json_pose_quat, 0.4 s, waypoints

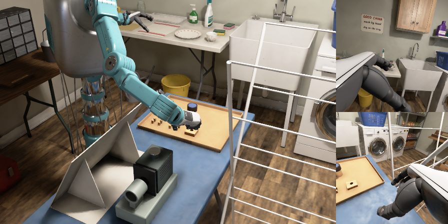R 189 -692 201, 13 51 -85, 95 -31 -4, 43, tips 15 6 124, 15 86 125, 6 43 74. L 410 167 331, 77 -34 -54, -55 -78 -30, 96, tips 15 12 123, 21 -106 124, 4 -106 125. Base. Camera -325 -1602 909, 37 77 -52, 90 -44 0
{"right": {"position": [0.189, -0.692, 0.201], "rotation": [0.176, -0.783, -0.559, -0.208], "gripper": 0.043, "thumb": [0.015, 0.006, 0.124], "index": [0.015, 0.086, 0.125], "middle": [0.006, 0.043, 0.074]}, "left": {"position": [0.410, 0.167, 0.331], "rotation": [0.012, 0.813, -0.332, 0.479], "gripper": 0.096, "thumb": [0.015, 0.012, 0.123], "index": [0.021, -0.106, 0.124], "middle": [0.004, -0.106, 0.125]}, "base": [0.000, 0.000, 0.000]}

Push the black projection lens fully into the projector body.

{"right": {"position": [0.297, -0.595, 0.168], "rotation": [0.248, -0.701, -0.617, -0.257], "gripper": 0.044, "thumb": [0.015, 0.007, 0.124], "index": [0.015, 0.087, 0.125], "middle": [0.007, 0.043, 0.074]}, "left": {"position": [0.409, 0.167, 0.331]}}
